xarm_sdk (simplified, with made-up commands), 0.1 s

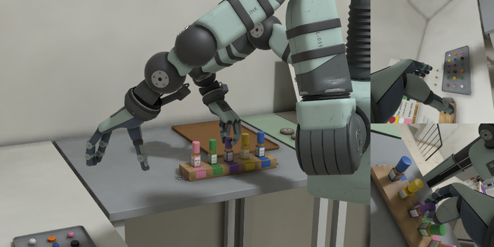R 440 -372 893, 1 -1 -100, -90 44 -1, 14, tips 9 25 104, 20 50 105, 5 54 106, -9 36 47. L 433 287 1053, 0 0 -100, -100 0 0, 81, tips 13 10 103, 18 -89 104, 3 -89 105, -11 -90 102. Base. Camera -79 1223 1444, 36 -89 -29, -92 -38 0
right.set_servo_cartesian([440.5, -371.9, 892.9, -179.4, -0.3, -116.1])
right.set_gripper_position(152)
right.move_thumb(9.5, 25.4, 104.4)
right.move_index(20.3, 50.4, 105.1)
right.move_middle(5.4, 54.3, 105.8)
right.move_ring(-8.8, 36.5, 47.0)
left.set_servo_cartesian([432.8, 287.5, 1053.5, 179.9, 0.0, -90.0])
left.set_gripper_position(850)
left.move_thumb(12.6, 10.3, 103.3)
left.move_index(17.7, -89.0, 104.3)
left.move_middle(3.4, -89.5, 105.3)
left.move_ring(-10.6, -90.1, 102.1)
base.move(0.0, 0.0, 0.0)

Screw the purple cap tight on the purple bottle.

right.set_servo_cartesian([440.7, -371.6, 892.1, -179.5, -0.3, -116.6])
right.set_gripper_position(155)
right.move_thumb(9.8, 25.3, 104.1)
right.move_index(19.3, 50.4, 105.1)
right.move_middle(6.0, 55.0, 105.4)
right.move_ring(-9.1, 35.8, 46.8)
left.set_servo_cartesian([432.9, 287.7, 1053.4, 179.9, 0.0, -90.0])
